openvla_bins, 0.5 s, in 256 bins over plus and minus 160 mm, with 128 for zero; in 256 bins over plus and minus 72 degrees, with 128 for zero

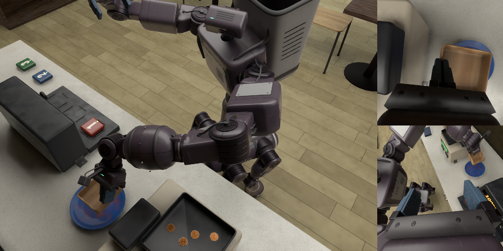R -250 -388 950, 47 88 1, -81 44 -39, 94. L -256 226 894, -19 94 27, -75 -32 58, 3. Camera 1879, 1 -64 -76

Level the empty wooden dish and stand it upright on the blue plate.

128 128 128 128 128 128 255 102 161 190 136 110 139 0
